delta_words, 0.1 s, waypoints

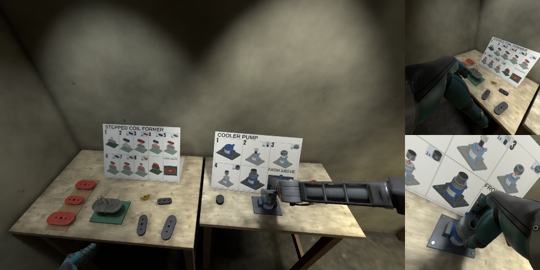R 312 714 459, -1 100 1, 26 0 97, 46, tips 14 15 124, 24 76 126, 6 75 125, -10 40 63. L -214 469 127, 30 78 55, 86 4 -51, 96, tips 15 12 123, 21 -106 124, 4 -106 125, -13 -107 122. Base. Camera 798, 0 62 79, 100 0 0

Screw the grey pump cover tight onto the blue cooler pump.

R left 1 away 1 cw 25 close 15t504537489i498480495m499480493r500500497 L away 1 B500500500
